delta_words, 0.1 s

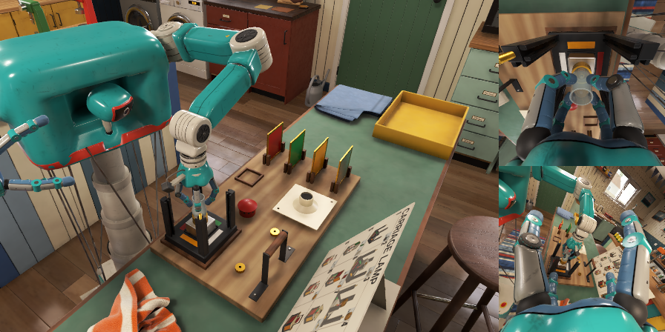R -340 354 499, 71 7 70, 66 26 -70, 126, tips 0 -73 123, 72 0 123, 0 72 123, -72 0 123. L -121 612 661, 0 100 0, -99 0 -17, 29, tips 0 18 123, 19 0 123, 0 -24 123, -23 0 123. Camera 1628, 1 60 80, 100 -2 0

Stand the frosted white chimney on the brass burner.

R right 0 L up 7 tipaway 0 open 5t500504500i503500500m500497500r497500500
